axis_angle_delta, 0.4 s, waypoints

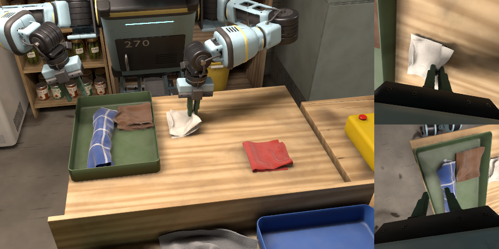R 416 -256 132, 0 23 -97, 0 97 23, 40. L 453 111 52, 0 -8 -100, -5 100 -8, 9. Base. Camera 1494 -39 832, -78 10 -62, 14 99 -1

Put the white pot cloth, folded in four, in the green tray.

right position: 0.0 0.0 0.0
left position: 2.8 -1.2 11.7; rotation: -0.18 -0.33 0.93 11.8; gripper: 0.5
base: 0.0 0.0 0.0
